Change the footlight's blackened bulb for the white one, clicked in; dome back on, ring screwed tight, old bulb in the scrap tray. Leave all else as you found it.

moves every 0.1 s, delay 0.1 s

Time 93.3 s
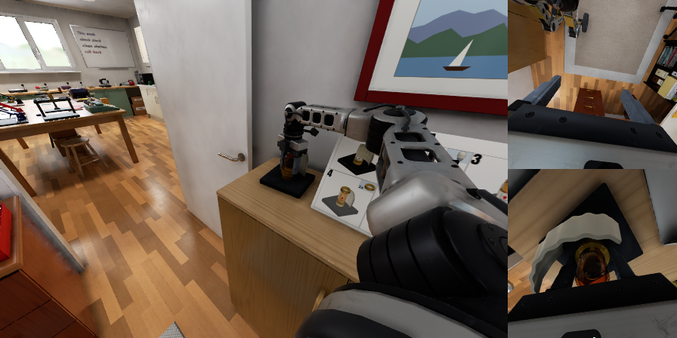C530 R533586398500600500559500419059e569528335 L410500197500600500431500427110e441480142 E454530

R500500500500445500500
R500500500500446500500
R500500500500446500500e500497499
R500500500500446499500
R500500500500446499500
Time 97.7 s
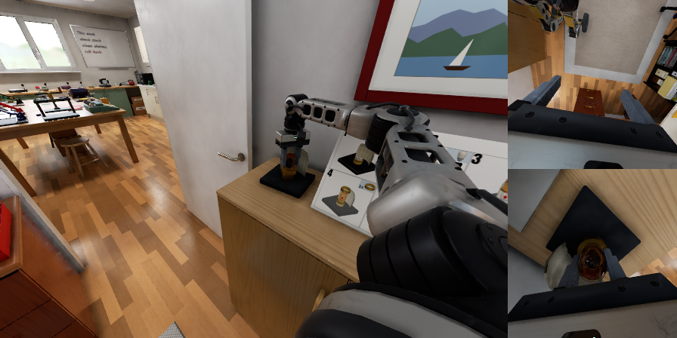C530 R533580398500600500405500470042e569528335 L410500197500600500431500427110e441480142 E454530

hold
hold
R500499500
hold
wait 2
R499486500
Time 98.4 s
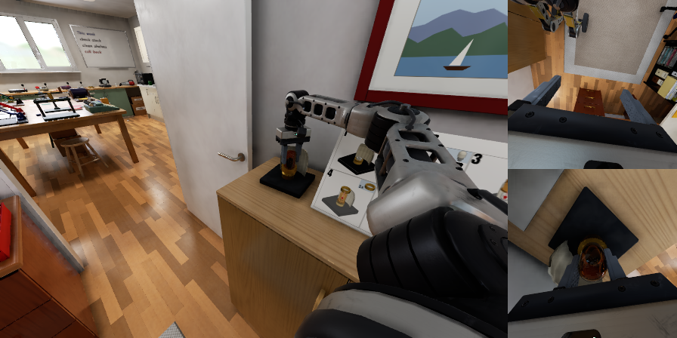C530 R533578398500600500405500470042e569527335 L410500197500600500431500427110e441480142 E454530

R499470499
R498457498
R495454495
R483467483500499500500
R471486471500497500500e505495497
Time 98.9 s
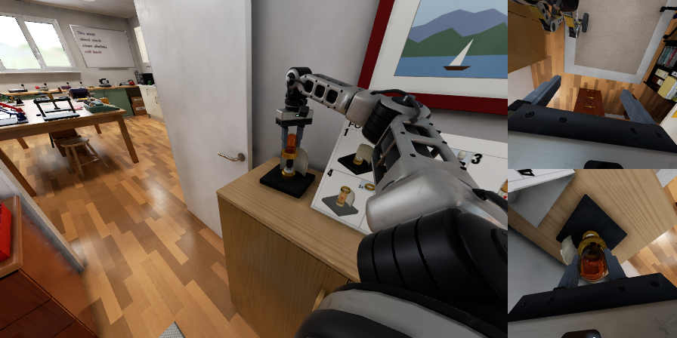C530 R531560396500600500405500470042e567523336 L410500197500600500431500427110e441480142 E454530

R465502464499496500500
R464511463499496500500
R465519464499496500500
R467525467500496501500
R475536475500497501500
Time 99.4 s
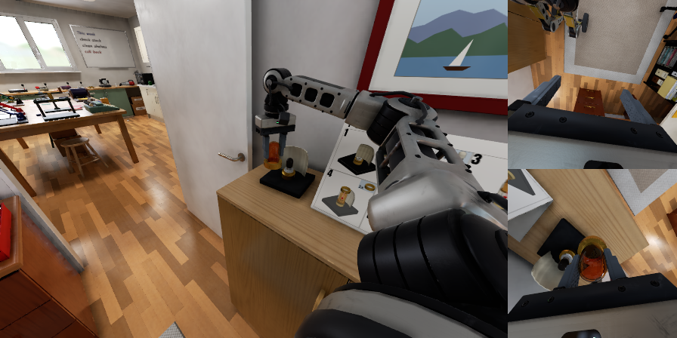C530 R513564377501600500407501463042e569523335 L410500197500600500431500427110e441480142 E454530

R485545484
R493547493
R498541498
R500531499e500502500
R500523499e500501500
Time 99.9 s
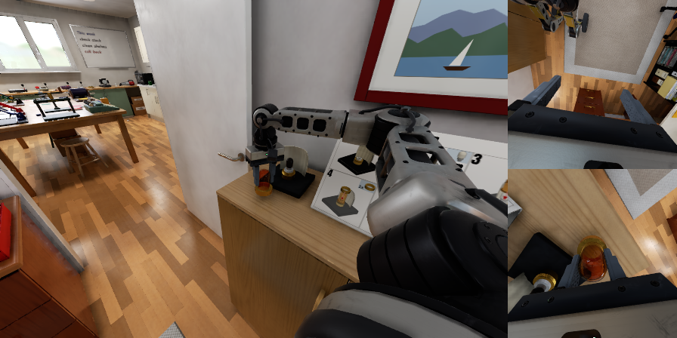C530 R508586372500600500408500461042e570528335 L410500197500600500431500427110e441480142 E454530

R499518500
R500517500
R500510500
R500504500500500500522
hold
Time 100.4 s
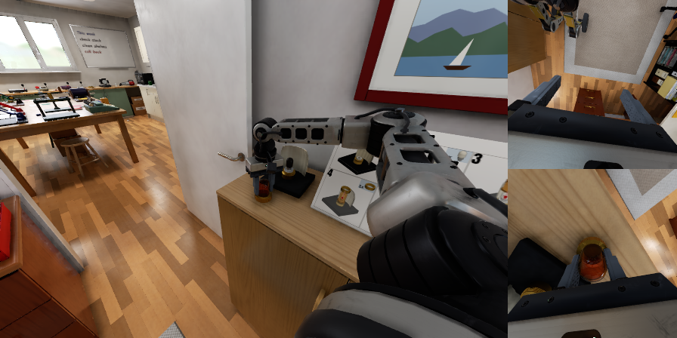C530 R507593372500600500408500461042e569529335 L410500197500600500431500427110e441480142 E454530

hold
hold
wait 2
R501486500
R501471500
R501458501
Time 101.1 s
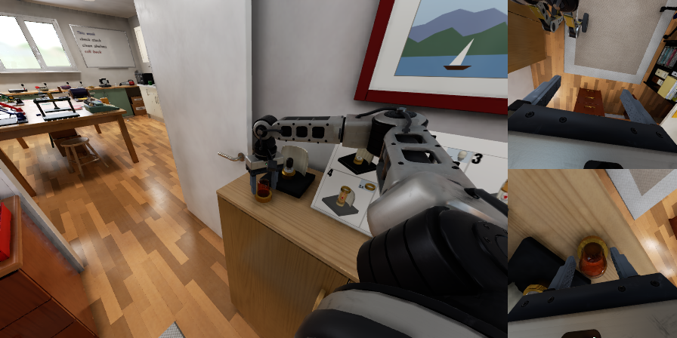C530 R508590372500600500408500461064e570529335 L410500197500600500431500427110e441480142 E454530

R502452502499500500486
R507453507499503500500
R514460514499506500500
R520473520500511500500
R524485524500516499500
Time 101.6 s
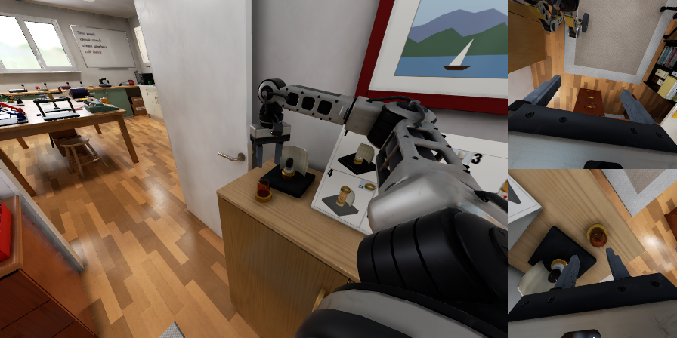C530 R512567376499600499406499467050e570525335 L410500197500600500431500427110e441480142 E454530

R528494528500518499500e500495499
R530496530500518500500
R531497531500518500500
R530498530500518499500
R524499525501515499500
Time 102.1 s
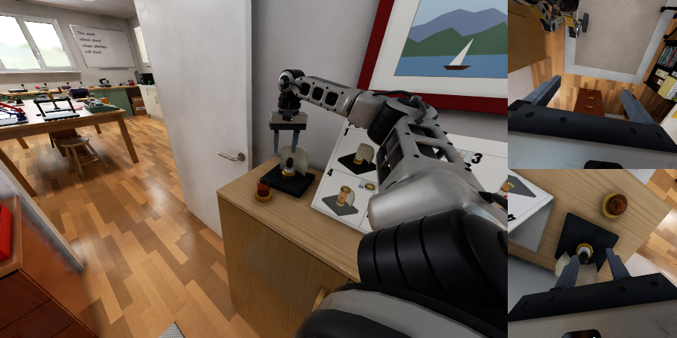C530 R527564391500600499400500500050e569523335 L410500197500600500431500427110e441480142 E454530

R517499518501510500500
R509499510501505500500
hold
hold
hold
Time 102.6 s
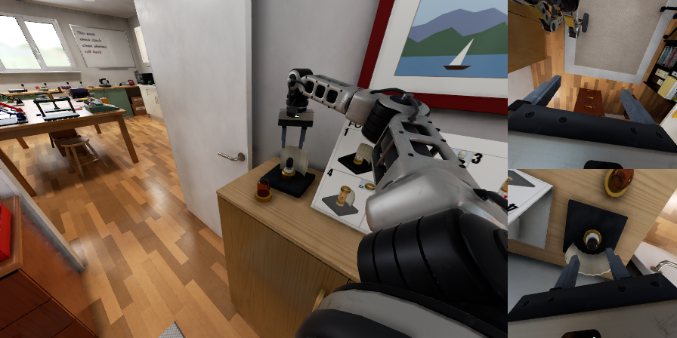C530 R533563398500600500401500513050e567522336 L410500197500600500431500427110e441480142 E454530

hold
R500514500
R500528499
R501535499
R501534500
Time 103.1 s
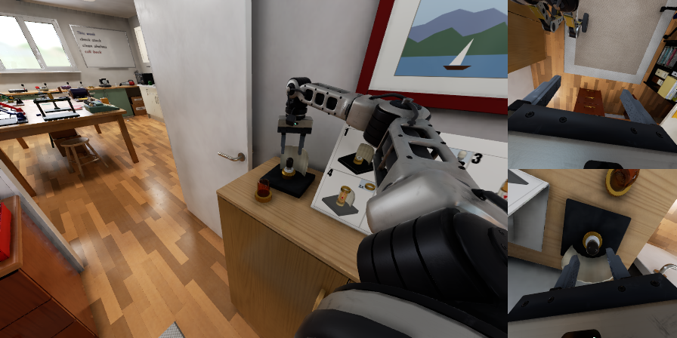C530 R533571398500600500401500513050e568524335 L410500197500600500431500427110e441480142 E454530

R500530500
R499524500
R500513500
hold
R500500500500500500500
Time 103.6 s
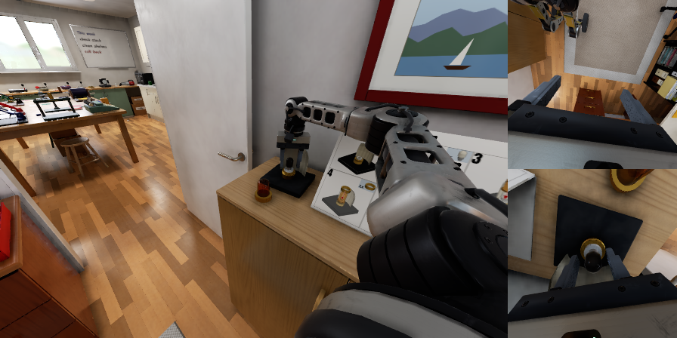C530 R533583398500600500401500513050e569528335 L410500197500600500431500427110e441480142 E454530

R499499500500500500472
hold
R500500500
hold
hold
R501500500500500500495
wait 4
Re501505500
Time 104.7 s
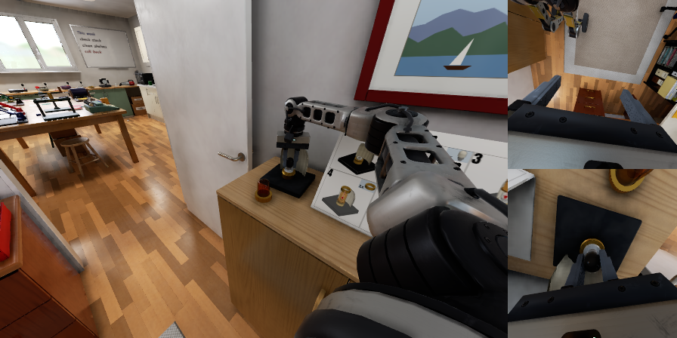C530 R533583398500600500401500513026e569528335 L410500197500600500431500427110e441480142 E454530

hold
Re501508501
Re500510502
hold
Re500508501 Le500500500
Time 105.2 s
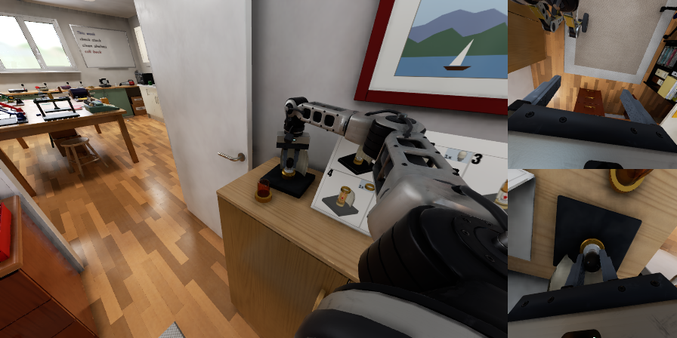C530 R533583398500600500401500513026e570532336 L410500197500600500431500427110e441480142 E454530

R501496500
R502484500
R502467499
R502455497
R501452491500500499500
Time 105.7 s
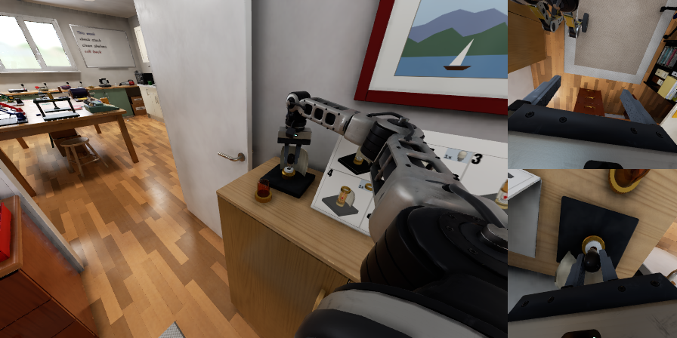C530 R534576398499600500401499513026e569533336 L410500197500600500431500427110e441480142 E454530

R505459476500499499500
R509470461500498500500
R512484452499497500500
R512495451499497500500
R509500461499497500500
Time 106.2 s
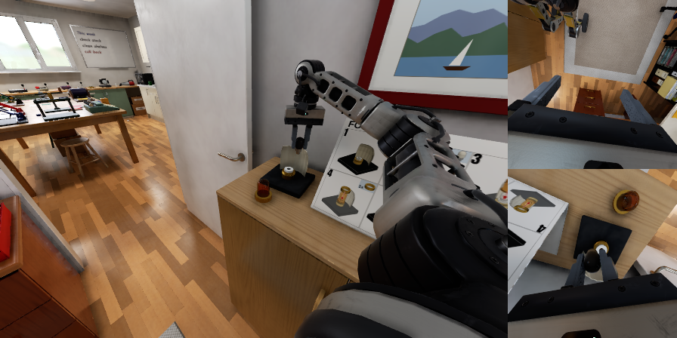C530 R537558383500600501401500510026e578531331 L410500197500600500431500427110e441480142 E454530

R506501473
R505500479e512502490
R505499479499499500500e513496487 Le500500499
R505499478
R508499466499498500500
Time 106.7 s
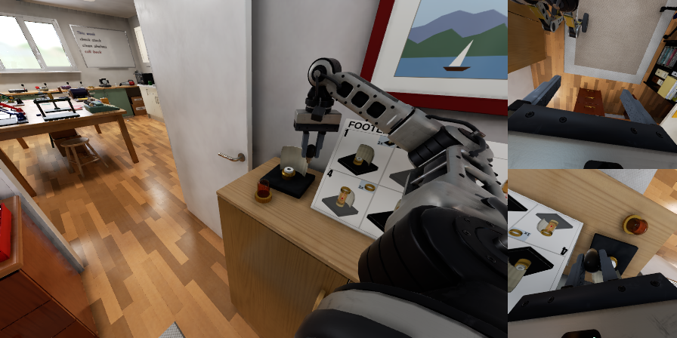C530 R541558368500600500400500507026e588534323 L410501197500600500431500427110e441480142 E454530

R511498455500497500500e526490468
R510499457500497501500e524488467
R508499466499498500500e518487472
R504499481499499500500e510491483
R501500493
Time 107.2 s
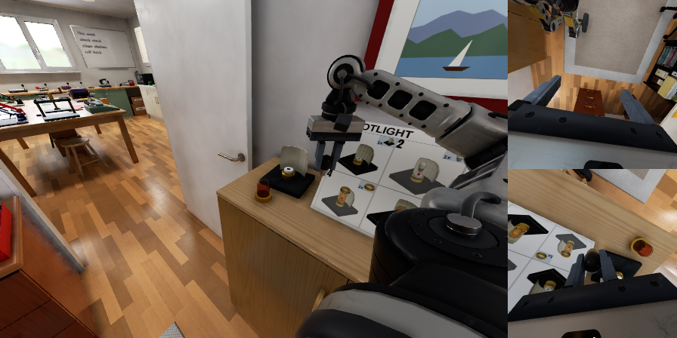C530 R546557349501600500400501503026e600528309 L410500197500600500431500427110e441480142 E454530

hold
hold
hold
B497500495
B490500485
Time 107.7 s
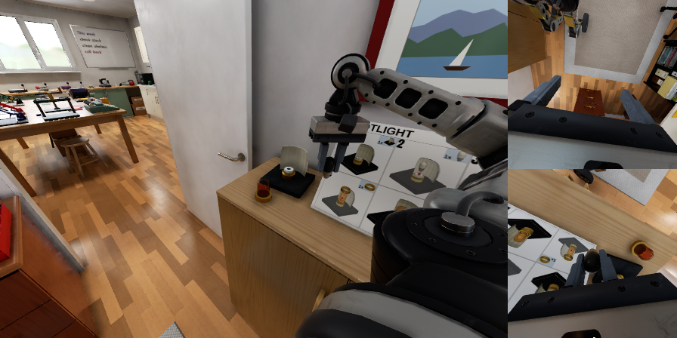C530 R546557347501600500400501503026e600527307 L410500197500600500431500427110e441480142 E454530

B480500473
R503500499 L502499499 B472501461
B464502451
R501499499 L500500500 B458502441
B453503433
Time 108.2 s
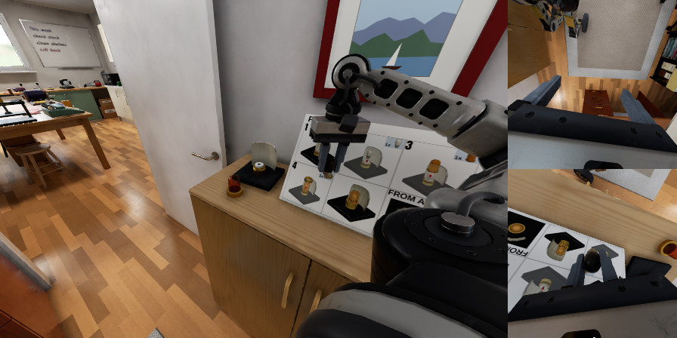C530 R547557347501600500400501503026e597527310 L410500197500600500431500427110e441480142 E454530

L501500500 B449503427
R501500499 B446504424
B445504422
B445504422
B446504424
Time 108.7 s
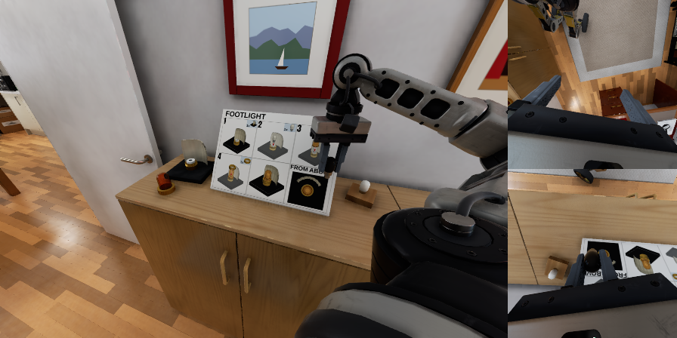C530 R547557347500600500400500503026e596527311 L410500198500600500431500427110e441480142 E454530

B449504428
B453503434
B459502442
B466502451
R498500501 B474501462
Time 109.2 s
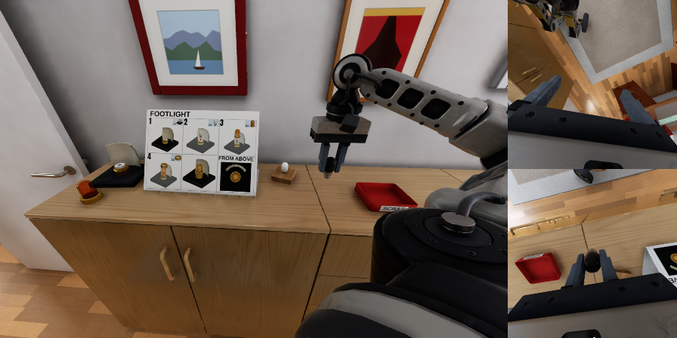C530 R547557347500600500400500503026e598527309 L410500198500600500431500427110e441480143 E454530

B482500473
L499500500 B490500486
R498501501
hold
hold
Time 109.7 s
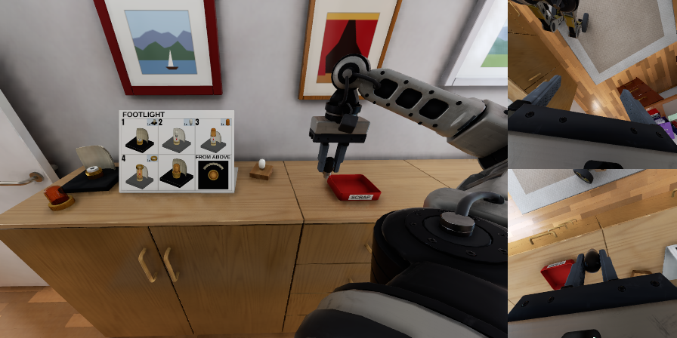C530 R546557347500600500400500503026e601527307 L410500197500600500431500427110e441480142 E454530

L500500500
R501499500
hold
hold
hold
R510503507500505500500e502493494
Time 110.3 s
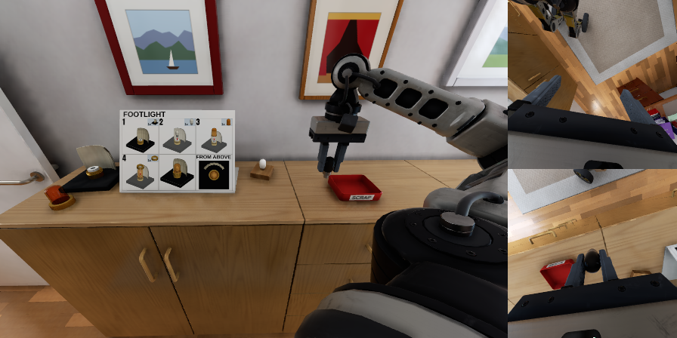C530 R546557347501600500400501503026e601527307 L410500197500600500431500427110e441480142 E454530

R520506515500510500500e505488488
R528509521500514500500e505483485
R533511525501516500500e503485488
R536511527501517500500
R536511528501517500500
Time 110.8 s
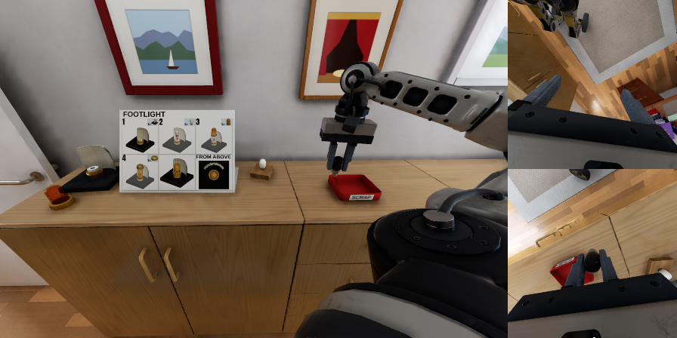C530 R557560355501600499402501522026e602521302 L410500197500600500431500427110e441480142 E454530

R537512528500518500500
R537512528500518500500
R536511527501518500500
R535511527501518499500
R535512527500517499500
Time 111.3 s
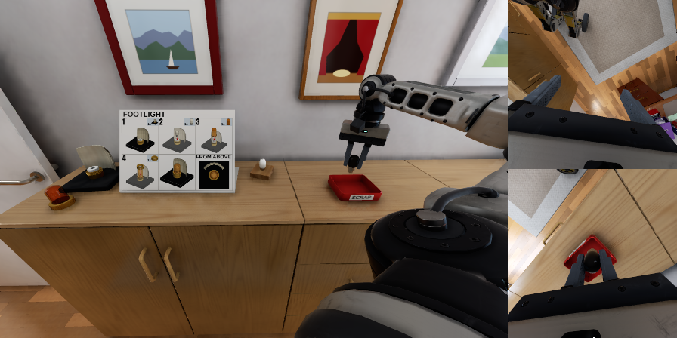C530 R577566370500600500415500552026e601521303 L410500197500600500431500427110e441480142 E454530

R534512527500516500500
R528509522501514500500
R520506515501510500500
R510503508500505500500
R503501503500502500500
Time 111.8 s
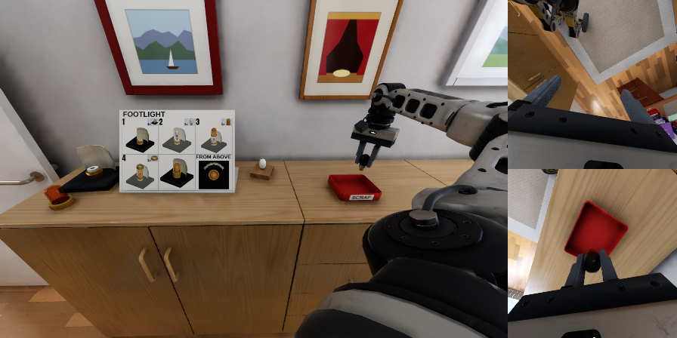C530 R592572382500600500432500573026e597523311 L410500197500600500431500427110e441480142 E454530

hold
R500500500
hold
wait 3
R499500500
hold
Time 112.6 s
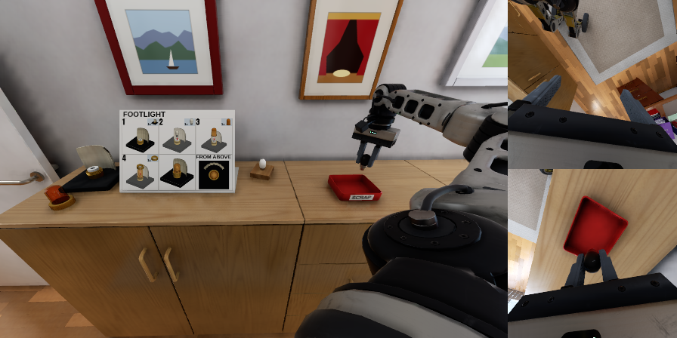C530 R593572383500600500433500574026e597524312 L410500197500600500431500427110e441480142 E454530

hold
hold
R496511500500500499500
R493524499
R493533499e502505498
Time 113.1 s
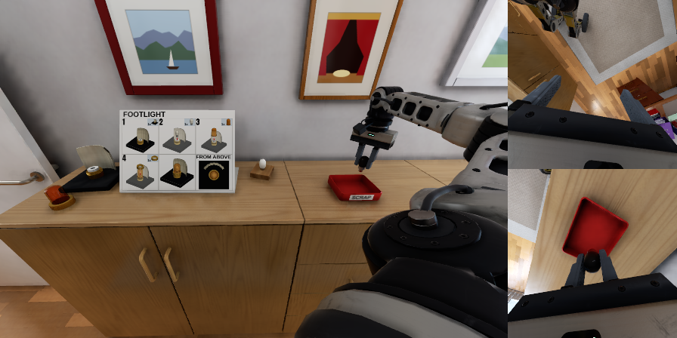C530 R592575383501600500433500574026e597524312 L410500197500600500431500427110e441480142 E454530

R495535499
R497530500
R499522500
R500516500
R500514499
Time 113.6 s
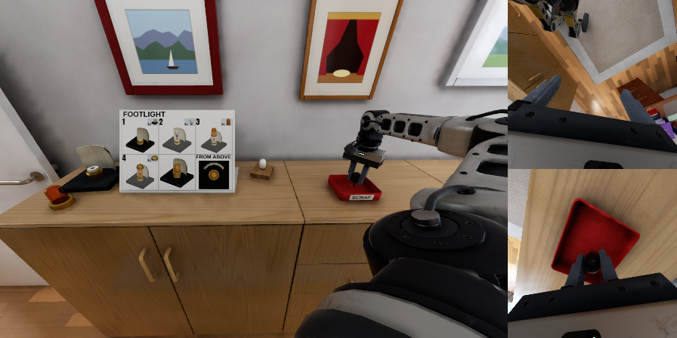C530 R590590383501600500433500574026e597526312 L410500197500600500431500427110e441480142 E454530

R500508500
R500503500500500500519
hold
hold
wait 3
R500486500
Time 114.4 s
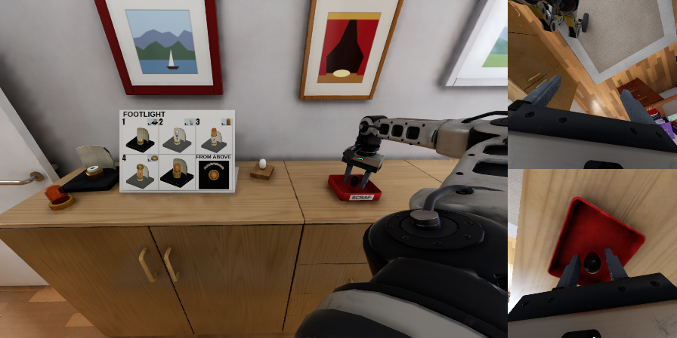C530 R590593383501600500433500574045e597526312 L410500197500600500431500427110e441480142 E454530

R500470500
R499457500
R495453501500500500515
R481461505500497501500
R465474509500495501500
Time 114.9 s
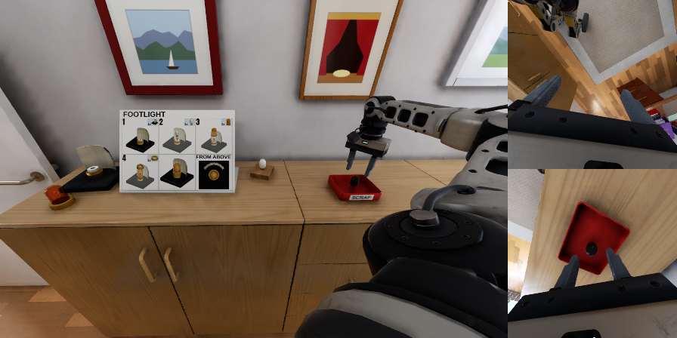C530 R589577383500600500433500574060e597524311 L410500197500600500431500427110e441480142 E454530

R453489512500494500500
R448500513500493500500
R447504513500493500500
R448505513500493500500
R448504513500493500500
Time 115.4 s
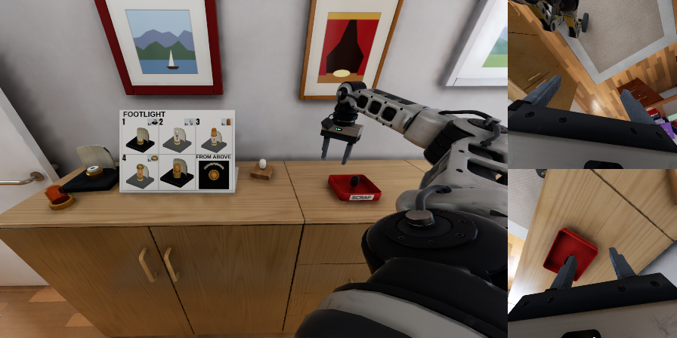C530 R566571389500600500425500566060e589530322 L410500197500600500431500427110e441480142 E454530

R448504513500493500500e468520527
R448504513500493500500e465514524
R448504513500493500500e462513521
R448504513500493500500
R448504513501493500500
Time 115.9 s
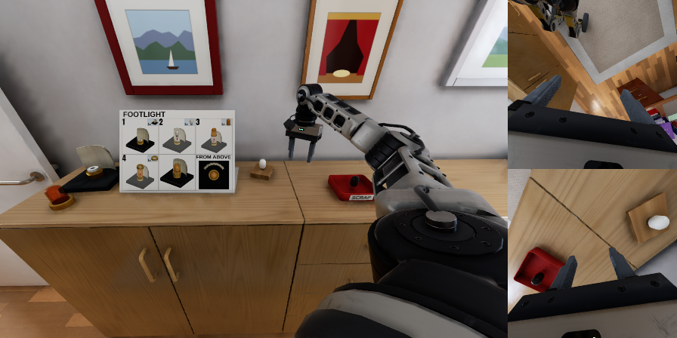C530 R538573395500600500417500556060e571540335 L410500197500600500431500427110e441480142 E454530

R449504513501493500500
R451504513500493500500
R459503510500494500500
R470502507501496500500
R485501504
